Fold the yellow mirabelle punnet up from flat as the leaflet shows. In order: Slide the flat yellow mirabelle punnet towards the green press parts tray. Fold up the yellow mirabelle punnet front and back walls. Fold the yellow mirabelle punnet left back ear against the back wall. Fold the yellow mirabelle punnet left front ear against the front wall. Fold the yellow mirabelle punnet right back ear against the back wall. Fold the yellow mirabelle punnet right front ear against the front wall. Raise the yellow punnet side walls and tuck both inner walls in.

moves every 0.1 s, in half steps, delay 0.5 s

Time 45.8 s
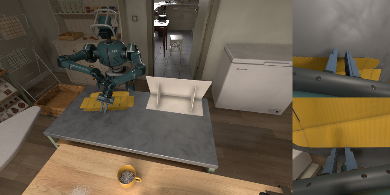C539 R416681502538592511408538498018e324617521 L415680438462589476408462504018e485633507

R498490449479500477500 L499494548521502523500
R499498452485500485500 L499502548515502513500
R499504452491500495500 L499506546509500505500
R500516456 L500516544
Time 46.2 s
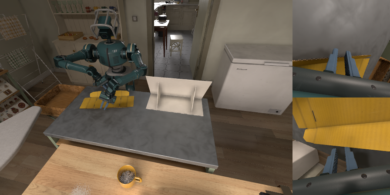C539 R416675498555583497417555491018e315619525 L414674442445583491417445499017e488635508

R501524461498500499500e515516490 L499524539
R501530467e513518491 L499532533502502501500
R500532473e510518493 L499534527
R500530477 L497534524
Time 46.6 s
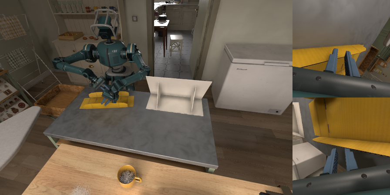C539 R416674488566574488425563483018e312624526 L414673451435576501424435492018e495639511

R497532480 L499536518
R497534482 L499538516
R498532485 L500538515
R498528487 L501534513
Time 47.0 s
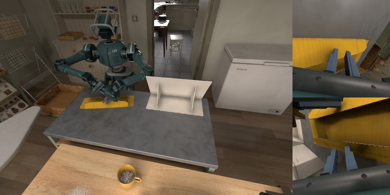C539 R416678481566574488425564482017e315628524 L414677458434575500425434492017e500642513

R498528487 L499534510
R498530487 L499534510
R498534487
R498534487 L499540512
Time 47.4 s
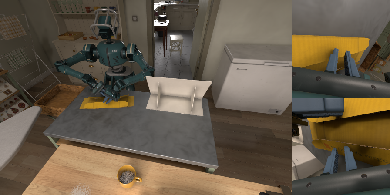C539 R416680480567573487426564481016e315629524 L414678459433574499426433492016e501643514

R498534487
R498534487 L499540510
Le496504499
hold
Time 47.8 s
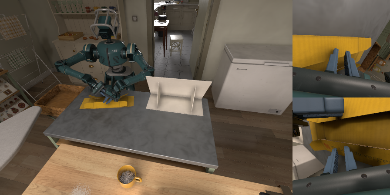C539 R416679480567573487426564481016e315629524 L414678460433574499426433492016e501643514

hold
hold
hold
hold
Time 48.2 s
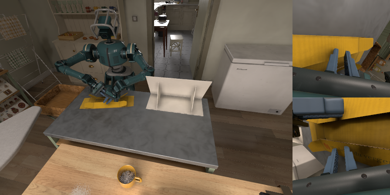C539 R416681480567573487426564481016e315630524 L414679460433574500426433492015e501643514

R498520491 L500522506
R498510493 L501512504
R496488505 L500490492
R496468522 L500472477
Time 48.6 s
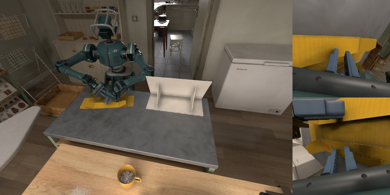C539 R416681480567573487426564481016e315630524 L414680460433574500426433492016e501643514

R497464539500502508500 L501464459500500492500
R502470551500502515500 L498468449500500485500
R503484555502504523500 L497482445500502477500
R502492552502506530500e531432494 L499494446499502468500
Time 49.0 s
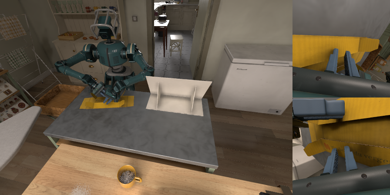C539 R416680480566574487425564482017e315628524 L414679460433575501426434492016e500642513

R490490535506506529500 L514498458492502471500
R479484517512506522500 L529498473488502478500
R475480507516506517500 L538500478487502482500
R473480500518504518500 L542502479485502481500
